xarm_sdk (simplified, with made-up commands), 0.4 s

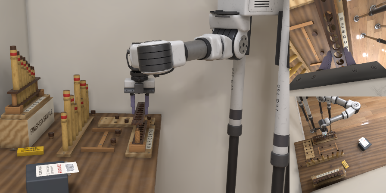R 503 -180 873, 0 -1 -100, -94 33 0, 38. Base. Camera 898 1299 1308, -26 -93 -24, -96 27 -1
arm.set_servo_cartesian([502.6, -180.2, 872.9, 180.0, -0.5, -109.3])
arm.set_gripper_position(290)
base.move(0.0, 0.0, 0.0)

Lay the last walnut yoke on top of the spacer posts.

arm.set_servo_cartesian([503.0, -179.5, 858.8, 180.0, -0.5, -109.3])
arm.set_gripper_position(248)
base.move(0.0, 0.2, 0.0)
